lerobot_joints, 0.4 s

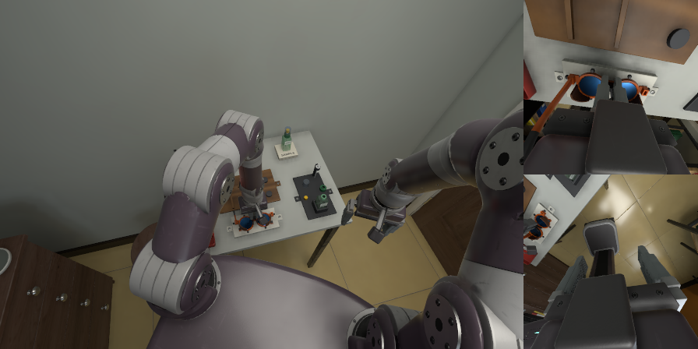R joints -6 5 26 124 0 24 6, 330 -162 312, 0 0 -100, 0 -100 0, 94. L joints -4 56 41 82 -7 2 41, 390 167 37, 0 0 -100, 51 -86 0, 11. Torso joints 890. Base. Camera 10 20 933, 53 16 -84, 29 -96 0
{"right_j1.pos": -5.7, "right_j2.pos": 5.3, "right_j3.pos": 26.5, "right_j4.pos": 124.0, "right_j5.pos": 0.0, "right_j6.pos": 24.3, "right_j7.pos": 5.7, "right_grip.pos": 100, "left_j1.pos": -4.0, "left_j2.pos": 55.7, "left_j3.pos": 40.8, "left_j4.pos": 81.7, "left_j5.pos": -7.0, "left_j6.pos": 1.7, "left_j7.pos": 41.3, "left_grip.pos": 12, "t1.pos": 890.3, "forward.pos": 0.0, "left.pos": 0.0, "turn_left.pos": 0.0}

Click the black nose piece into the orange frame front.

{"right_j1.pos": -5.7, "right_j2.pos": 5.5, "right_j3.pos": 26.4, "right_j4.pos": 123.8, "right_j5.pos": -0.1, "right_j6.pos": 24.5, "right_j7.pos": 5.7, "right_grip.pos": 100, "left_j1.pos": -3.8, "left_j2.pos": 57.7, "left_j3.pos": 40.6, "left_j4.pos": 79.9, "left_j5.pos": -7.1, "left_j6.pos": 1.5, "left_j7.pos": 41.3, "left_grip.pos": 0, "t1.pos": 889.8, "forward.pos": 0.1, "left.pos": 0.0, "turn_left.pos": 0.0}
